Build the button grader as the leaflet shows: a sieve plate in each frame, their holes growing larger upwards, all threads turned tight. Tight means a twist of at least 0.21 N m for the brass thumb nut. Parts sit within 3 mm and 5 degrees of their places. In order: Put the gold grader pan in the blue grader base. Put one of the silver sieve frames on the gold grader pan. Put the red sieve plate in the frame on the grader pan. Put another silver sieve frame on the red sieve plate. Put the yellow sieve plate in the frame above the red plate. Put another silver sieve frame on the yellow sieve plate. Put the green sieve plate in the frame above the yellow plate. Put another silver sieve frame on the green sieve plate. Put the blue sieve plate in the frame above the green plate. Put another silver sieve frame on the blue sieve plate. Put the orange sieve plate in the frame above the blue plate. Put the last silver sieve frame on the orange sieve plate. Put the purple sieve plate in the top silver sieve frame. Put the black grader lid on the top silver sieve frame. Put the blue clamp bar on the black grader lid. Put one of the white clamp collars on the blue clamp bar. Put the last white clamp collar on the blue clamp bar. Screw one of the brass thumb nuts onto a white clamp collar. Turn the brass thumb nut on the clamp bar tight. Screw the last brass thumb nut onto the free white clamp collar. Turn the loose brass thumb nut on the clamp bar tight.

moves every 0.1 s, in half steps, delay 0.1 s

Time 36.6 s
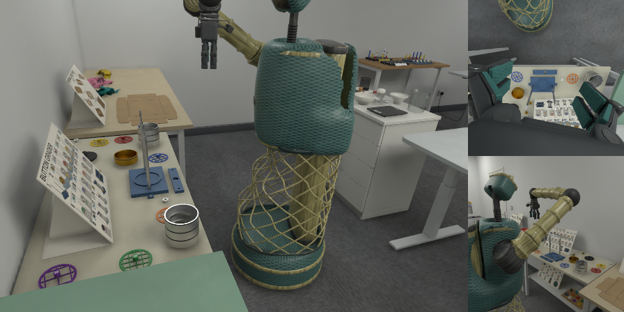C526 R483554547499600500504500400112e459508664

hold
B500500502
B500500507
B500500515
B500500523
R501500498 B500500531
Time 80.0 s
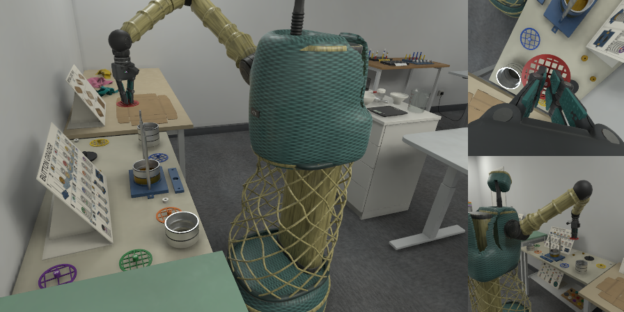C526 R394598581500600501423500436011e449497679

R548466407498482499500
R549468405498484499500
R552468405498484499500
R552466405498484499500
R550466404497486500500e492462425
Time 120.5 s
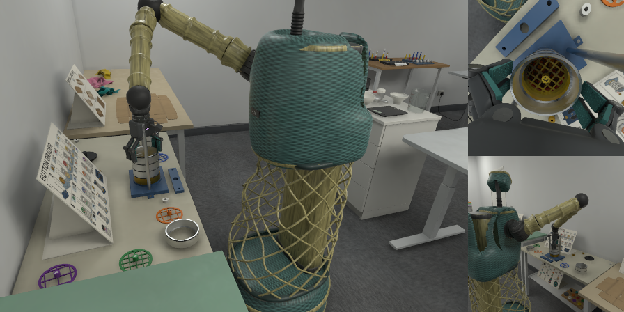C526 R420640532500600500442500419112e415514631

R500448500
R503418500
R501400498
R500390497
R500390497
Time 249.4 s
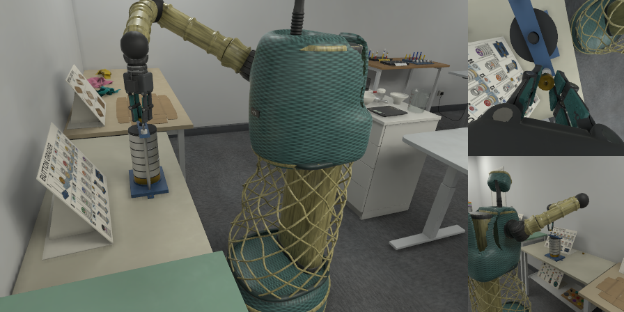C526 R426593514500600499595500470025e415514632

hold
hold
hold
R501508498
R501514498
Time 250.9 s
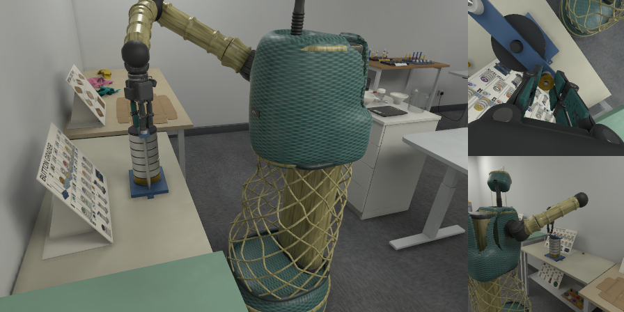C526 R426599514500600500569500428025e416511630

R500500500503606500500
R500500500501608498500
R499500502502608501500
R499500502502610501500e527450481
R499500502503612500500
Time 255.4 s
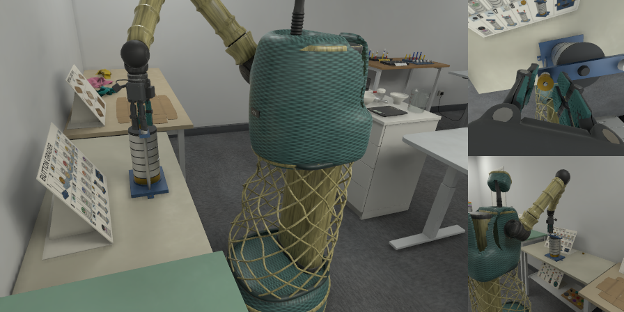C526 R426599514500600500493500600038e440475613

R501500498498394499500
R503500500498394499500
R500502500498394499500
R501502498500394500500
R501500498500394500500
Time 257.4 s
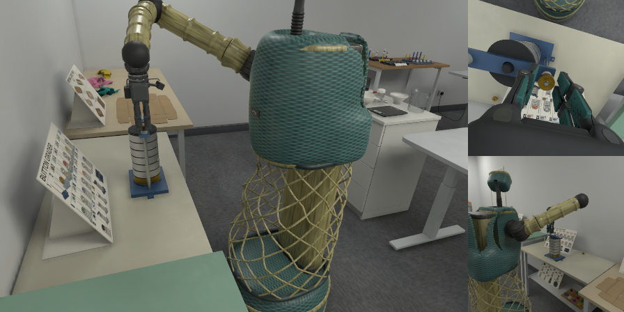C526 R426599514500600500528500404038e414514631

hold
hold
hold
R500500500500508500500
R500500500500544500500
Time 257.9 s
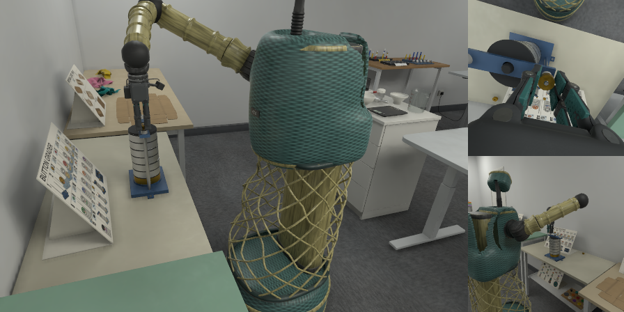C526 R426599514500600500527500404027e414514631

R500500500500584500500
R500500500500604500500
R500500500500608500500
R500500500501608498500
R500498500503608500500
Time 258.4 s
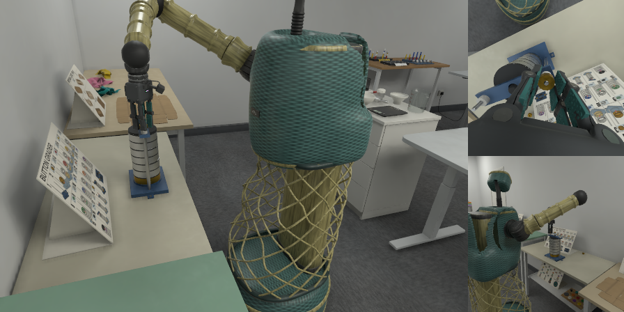C526 R426599514500600500457500410027e417507629

R500498500502608501500
R498498499502606501500
R498498499503608500500
R498498499503608500500
R498498499502608501500
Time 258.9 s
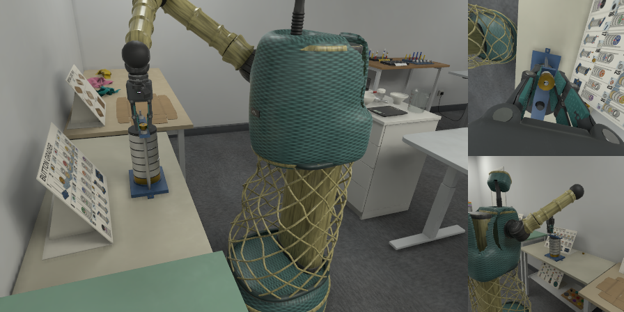C526 R427600514500600500400500497027e425494624

R497498500500608500500
R497498500500608500500
R497498500502608501500
R497498500502608501500
R496498502502608501500
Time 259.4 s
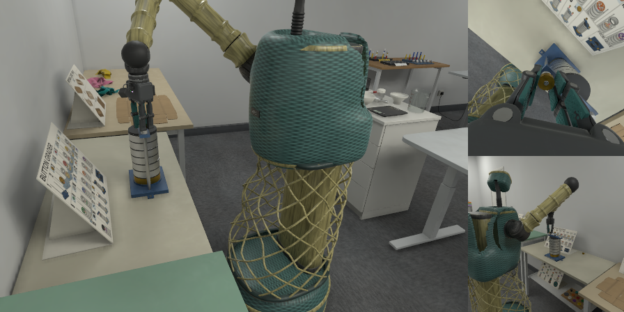C526 R427600514500600499443501582027e434481618

R496498502503608500500
R496498502503608500500
R496498502503608503500
R495498503503608503500e571440437
R495496503504608501500
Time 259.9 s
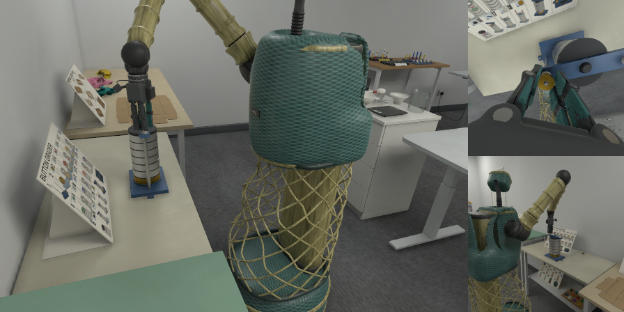C526 R427600514501600499539501592027e448467606

R495496503504608501500
R495496503504608501500
R495496503504608501500
R495496503504608501500
R495496503504602501500
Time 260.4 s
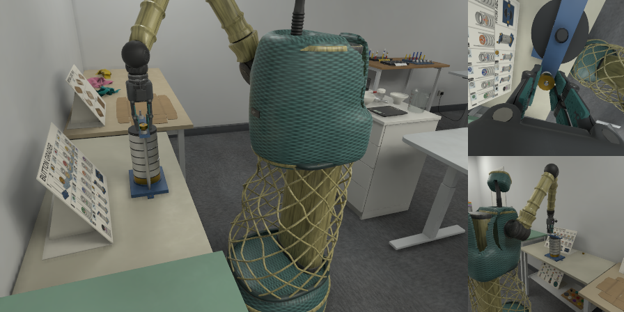C526 R427600514501600499596500527027e462458592

R495494503503564503500
hold
hold
hold
R494494500500500500512
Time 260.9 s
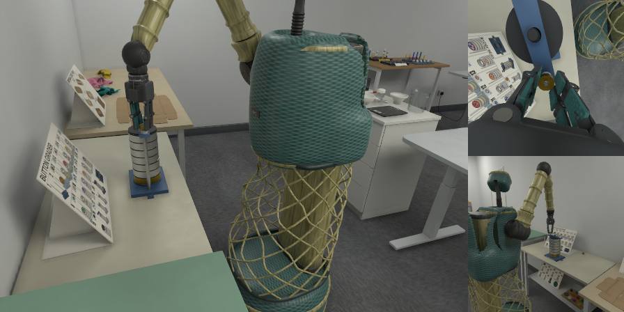C526 R427600514500600500598499479026e472454582

hold
R499498502
hold
R503500497502476501500
R501500498502434501500e466512534
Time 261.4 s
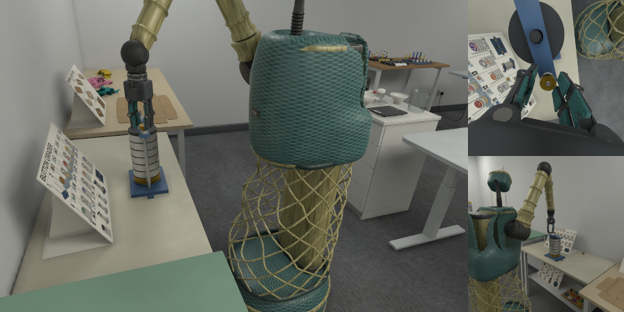C526 R426599514500600500598500480038e471455584

R500502503500404500500
R500502503498396499500
R500502500498394499500e432534565
R501500498500394500500
R503500497500396500500
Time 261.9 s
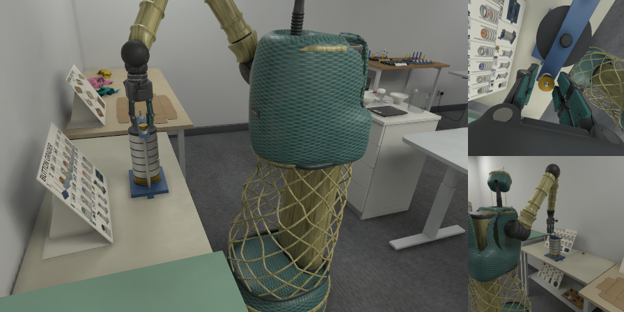C526 R426600514500600500577500564038e454463600

R501500498500396500500
R499500502498394499500
R502502501498394499500
R503502500500396500500
R501500498500396500500e455550538
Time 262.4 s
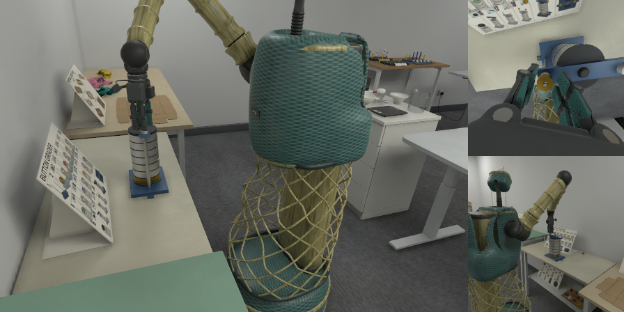C526 R426600514500600500490500599038e438477614

R501500498498396499500
R501500498498394499500
R500502500500394500500
R500502500500396500500
R503500500498396499500
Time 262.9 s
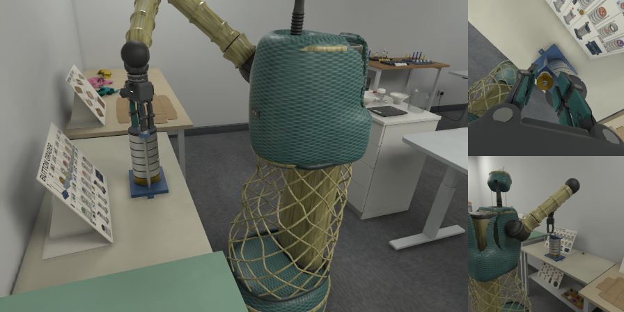C526 R426600514500600500417500555038e429488621

R503500500498394499500
R500500500498394499500
R501500498500396500500
R501500498499396502500
R501500498499394502500
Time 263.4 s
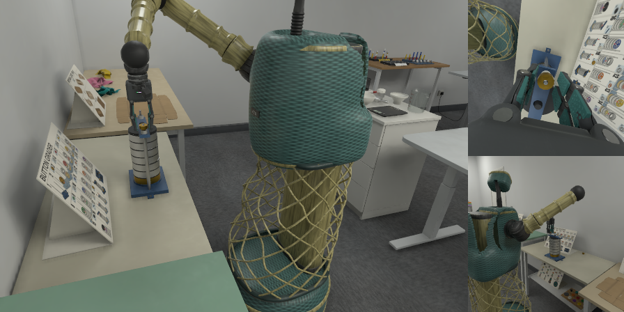C526 R426599514500600500411500454038e420503628

R500500500498394499500
R500502500501394498500
R501502498500396500500
R501500498500396500500
R503498500498418499500
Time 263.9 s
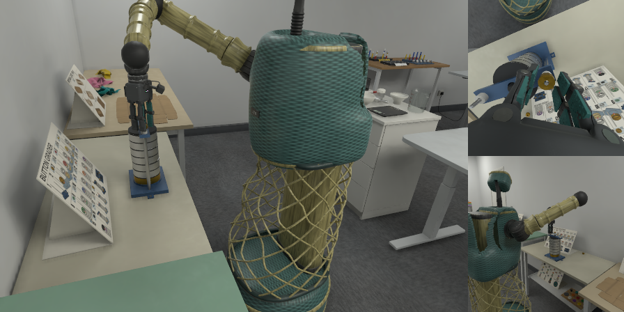C526 R426600514500600500479500402038e416511630

R500500500500458500500
hold
R501500498500500500500
hold
R500498500500500500462
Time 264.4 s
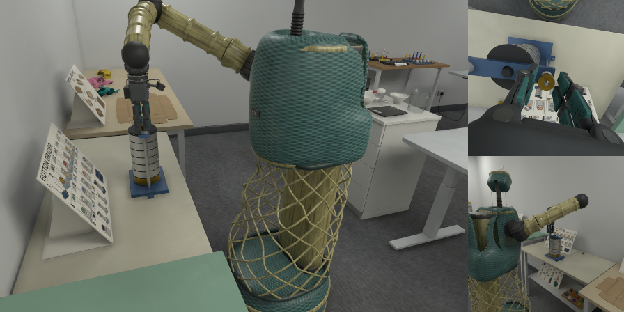C526 R426600514500600500517500401038e414514631

hold
R501500498
hold
R500500500500524500500
R500500500500566500500
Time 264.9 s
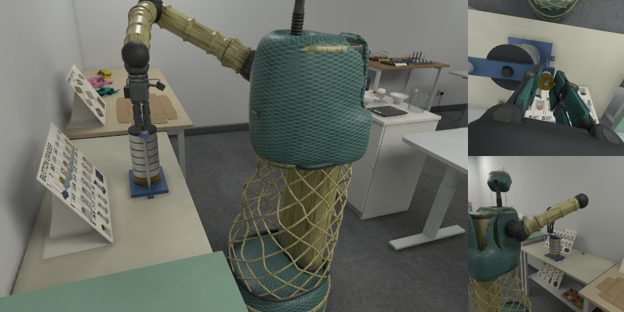C526 R426599514500600500517500402025e414514631

R500500500500596500500
R500500500502606501500
R500500500502606501500
R500500500502606501500
R500500500503606500500
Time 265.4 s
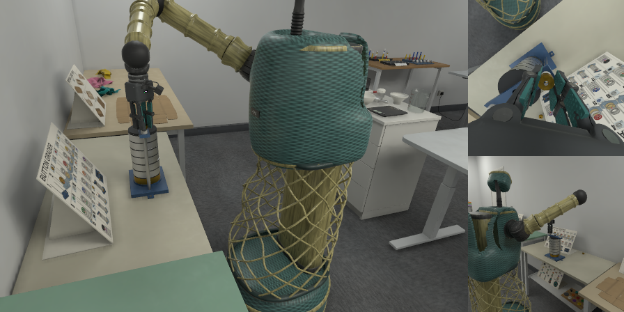C526 R426600514500600500441500419025e418506629

R500500500501606498500
R499500502501606498500
R499500502503606500500
R499500502503606500500
R499500502503606500500
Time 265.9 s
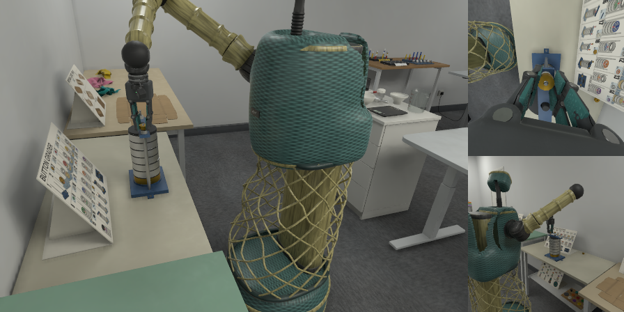C526 R427600514500600500401500514025e425493624

R499500502503606500500
R499500502503606500500
R499500502502606501500
R499500502502606501500
R496500502503606500500
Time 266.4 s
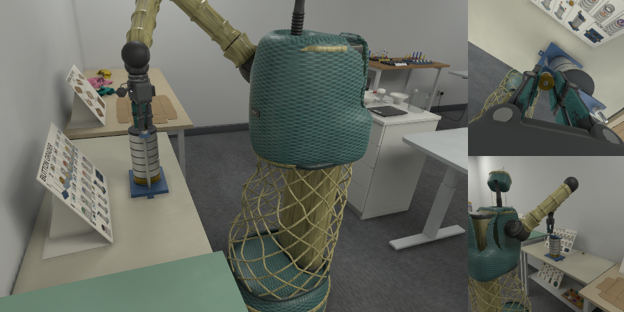C526 R427600514500600499448501585025e433483619

R497498500503606500500e554442452
R497498500503606500500
R497498500503606503500
R497498500503604503500
R496498502504606501500
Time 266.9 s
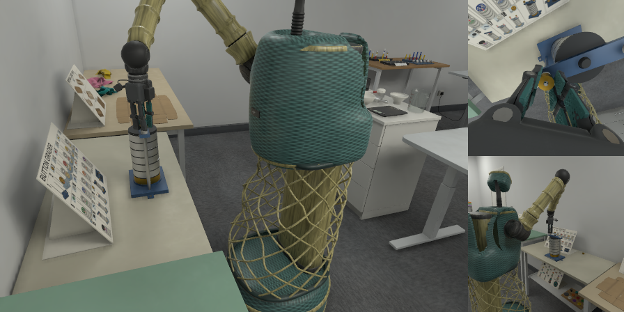C526 R427600514501600499542501591025e446469607

R496498502503606500500
R496498502503606500500
R496496502504606501500e576460423
R494496500504606501500
R494496500503582503500
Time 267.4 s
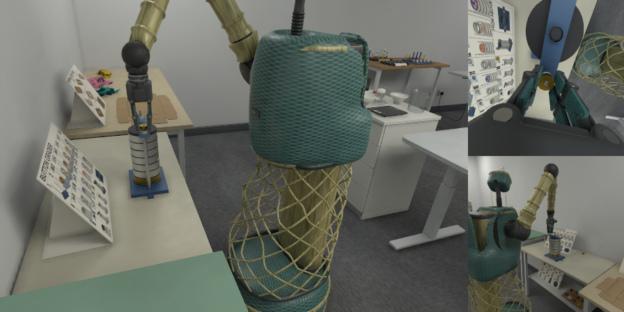C526 R427600514501600499599499516025e463458591

R495496503502540501500
R494496500
hold
hold
R494496500502500501513
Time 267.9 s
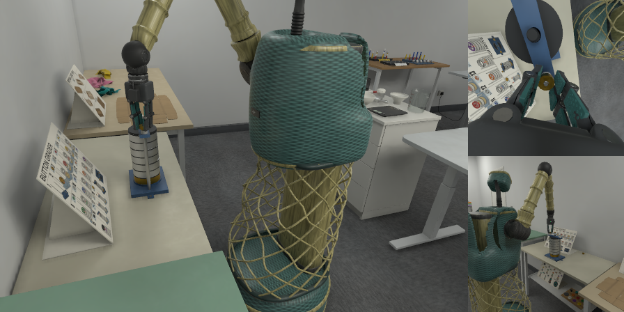C526 R427600514501600500598499478025e470455584

hold
hold
hold
R503500500500476500500
R503500500500434500500
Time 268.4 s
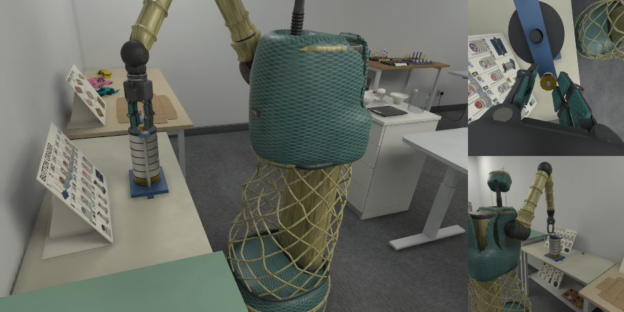C526 R426600514500600500598500480038e470455585

R502502501500406500500
R499502502500398500500
R501502498500396500500e437534562
R503500497498396499500
R501500498498396499500
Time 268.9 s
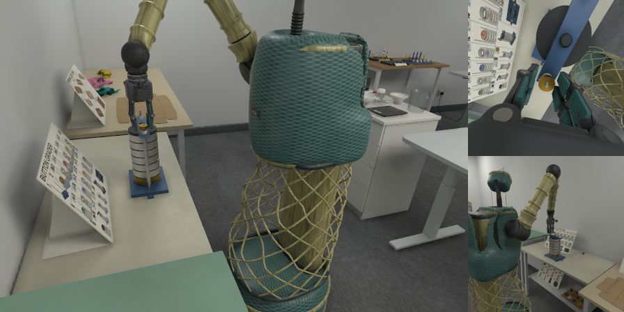C526 R426600514500600500578500562038e453464601

R499500502500398500500
R500502500500396500500
R504500498498396499500e447550547
R503500500498396499500
R500500500500398500500
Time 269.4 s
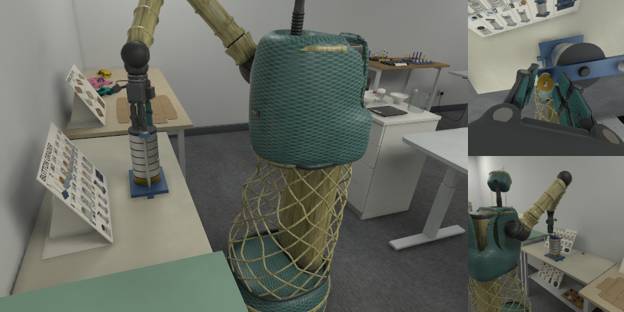C526 R426600514500600500494500600038e438477615

R500502500500396500500
R501502498498396499500
R501500498498398499500
R500500500500398500500
R501500498500396500500
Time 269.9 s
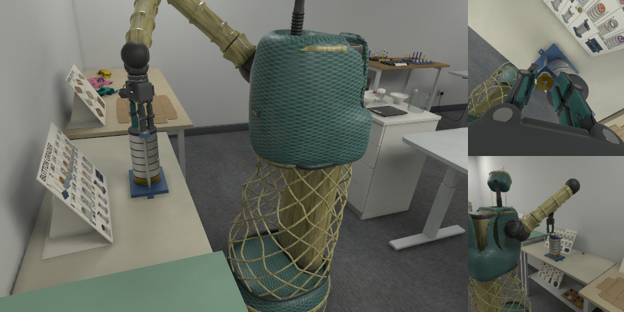C526 R426600514500600500415500552038e427491623

R503502500498396499500
R502500501498396499500
R500500500500396500500
R501500498500396500500
R503502497498396499500
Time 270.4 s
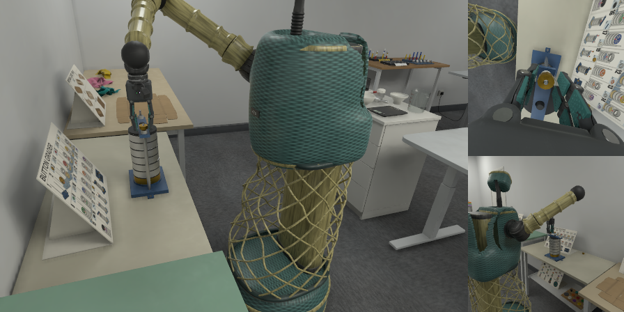C526 R426600514500600500409500459038e420503627

R501500498498396499500
R500500500500396500500
R501500498499398502500
R501500498500396500500
R502500501498420499500
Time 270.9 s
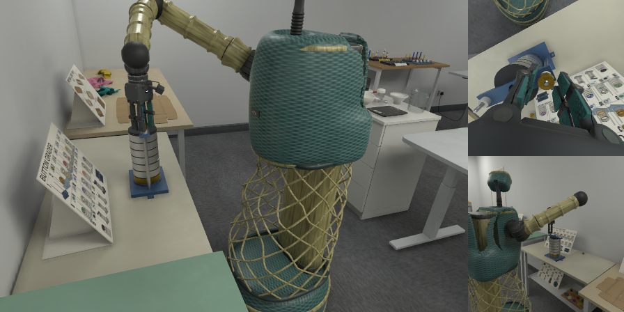C526 R426600514500600500481500402038e415513630

R500500500498460499500
hold
hold
hold
R500500500502500501462
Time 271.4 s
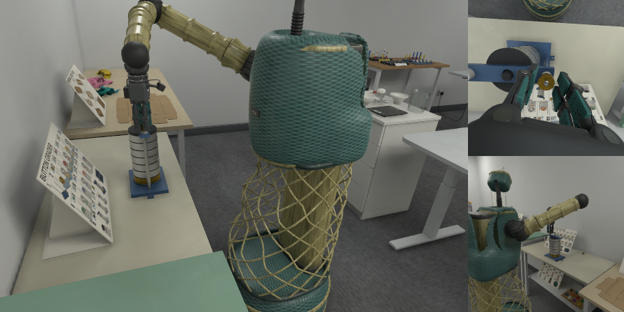C526 R426600514500600500509500400038e414514631

hold
R500500500500500500500
R500500500
R500500500500524500500
R500500500500564500500
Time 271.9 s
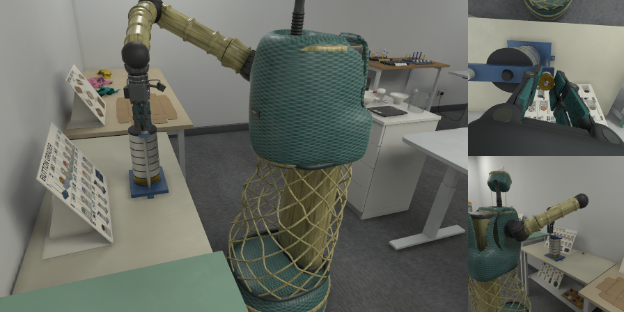C526 R426600514500600500509500400025e414514630

R500500500500594500500
R500500500502604501500
R500500500502604501500
R500500500503604500500
R500500500501604498500
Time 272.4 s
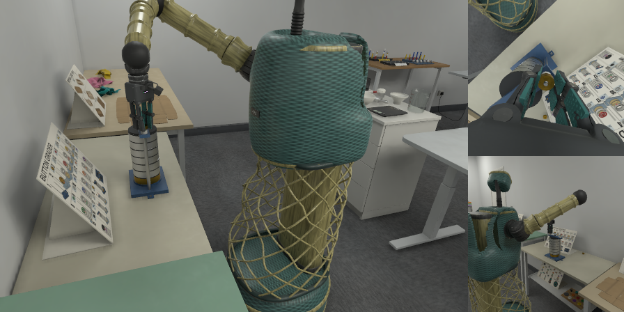C526 R426600514500600500435500424025e418506629

R500500500501604498500
R499500502503604500500
R499500502503604500500
R499500502503604500500
R499498502502604501500
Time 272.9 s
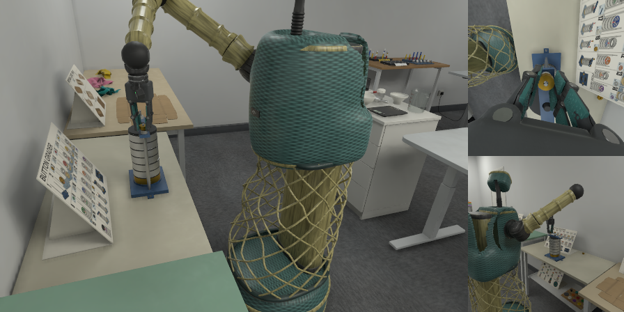C526 R427600514500600500400500509025e424496625

R497498500502604501500
R499498502503604500500
R499498502503604500500
R499498502502604501500
R497498503502606501500
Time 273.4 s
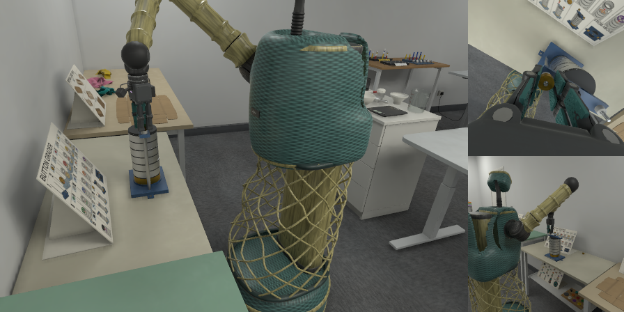C526 R427600514501600499451501587025e432483619

R497498500503604500500
R497498500503604500500
R497498500504604501500e562440442
R497498500504604501500
R497496500503604503500
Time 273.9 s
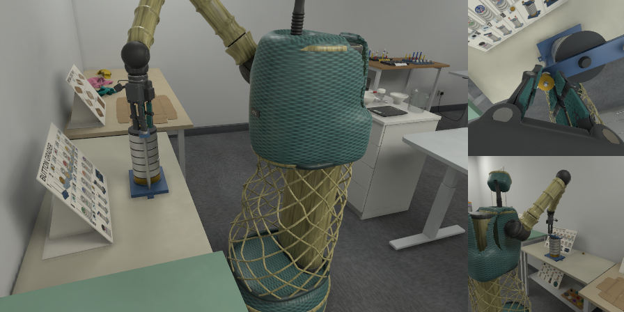C526 R427600514501600499544500590025e445470608

R496496502502604501500
R496496502503604500500
R496496502504604501500
R494496500504604501500
R494496500502582501500
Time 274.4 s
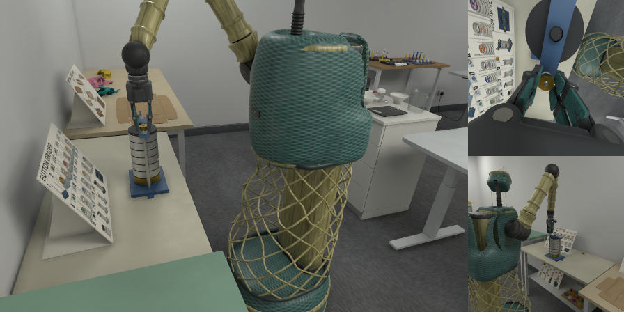C526 R427601514501600499599499516025e462458592

R495496503502542501500
R494496500
hold
hold
R494496500500498503513
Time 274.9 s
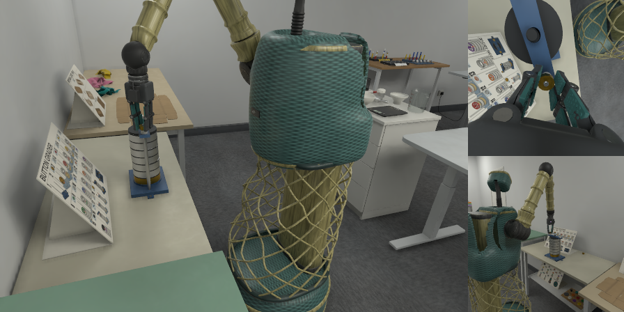C526 R427601514501600500597499478025e468456585

hold
hold
hold
R503500500500476500500
R503500500500434500500
